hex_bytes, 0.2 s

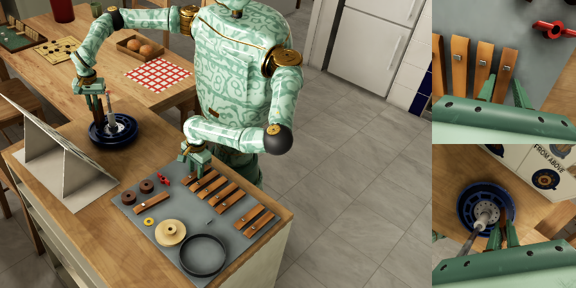R -443 894 1204, 0 100 0, -100 0 -8, 11. L -36 1005 976, 0 100 0, -70 0 71, 37. Base. Camera 1033, 2 66 75, 100 -4 0

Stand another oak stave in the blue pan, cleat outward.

8078048407F87FF802FFF7FE7FE830800800800AA6800800800
